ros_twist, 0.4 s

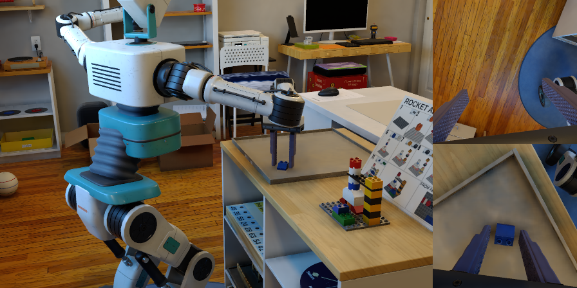R 389 -323 28, 0 0 -100, -38 93 0, 50. L 383 503 238, 0 0 -100, 0 -100 0, 128. Base. Camera -853 -1387 640, 63 71 -32, 74 -67 -3

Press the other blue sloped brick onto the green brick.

right_twist: {linear: {x: 0.000, y: -0.001, z: -0.002}, angular: {x: 0.00, y: 0.00, z: 0.00}}
right_gripper: {position: 0.010}
left_twist: {linear: {x: 0.000, y: 0.000, z: 0.000}, angular: {x: 0.00, y: 0.00, z: 0.00}}
left_gripper: {position: 0.128}
cmd_vel: {linear: {x: 0.000, y: 0.000}, angular: {z: 0.000}}
